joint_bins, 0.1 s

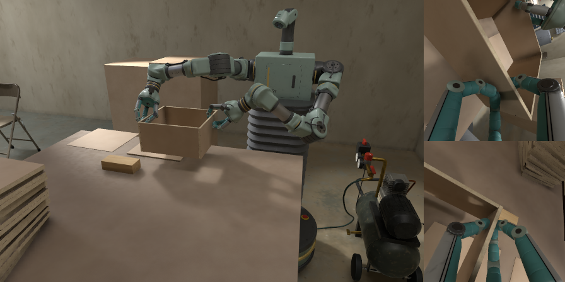R joints 103 -2 99 100 -23 -105 21, 573 -512 169, 71 0 -71, 1 -100 0, 2, tips 0 -17 145, 4 1 146, -5 1 147. L joints 57 -7 -49 93 -143 91 -42, 454 -253 147, 1 -82 -58, 0 -58 82, 11, tips 0 26 133, 6 -2 126, -7 -3 127. Torso joints 362. Camera 1561 85 570, -88 -27 -39, -29 96 -1

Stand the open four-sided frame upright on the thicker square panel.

128 138 128 124 128 124 125 38 128 128 128 128 128 128 128 128 128 132 124 117 125 130 117 140 0 128 128 128 128 128 128 128 128 128 128
